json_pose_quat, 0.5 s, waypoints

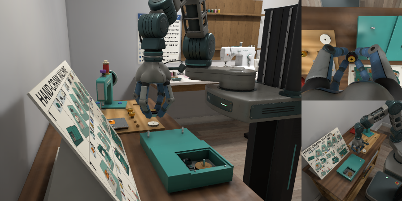R 459 130 100, 0 0 -100, 70 71 0, 34, tips 0 -26 157, 26 0 157, 0 27 157, -27 0 157. Base. Camera 657 812 324, -26 -93 -26, -96 27 0
{"arm": {"position": [0.459, 0.130, 0.100], "rotation": [0.001, -0.378, -0.926, -0.001], "gripper": 0.034, "thumb": [0.000, -0.026, 0.157], "index": [0.026, 0.000, 0.157], "middle": [0.000, 0.027, 0.157], "ring": [-0.027, 0.000, 0.157]}, "base": [0.000, 0.000, 0.000]}

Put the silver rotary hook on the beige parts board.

{"arm": {"position": [0.488, 0.033, 0.087], "rotation": [0.000, -0.379, -0.925, 0.001], "gripper": 0.019, "thumb": [0.000, -0.013, 0.152], "index": [0.007, 0.000, 0.149], "middle": [0.000, 0.007, 0.149], "ring": [-0.010, 0.000, 0.150]}}
